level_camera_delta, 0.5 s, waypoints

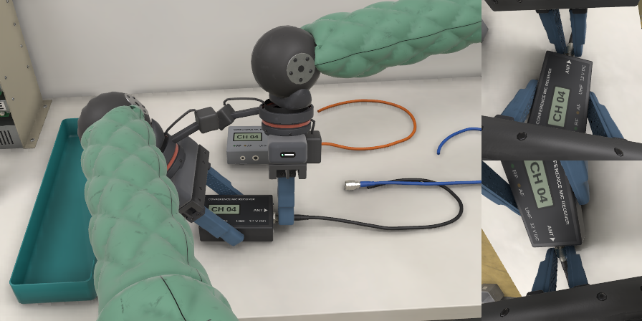R 43 574 562, -1 95 -32, 2 32 95, 14. L -29 579 561, 67 75 -2, -3 0 -100, 65. Camera 598, -2 65 76, 100 3 0

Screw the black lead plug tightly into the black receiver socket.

R500501502459500501515 L500500500500501499491
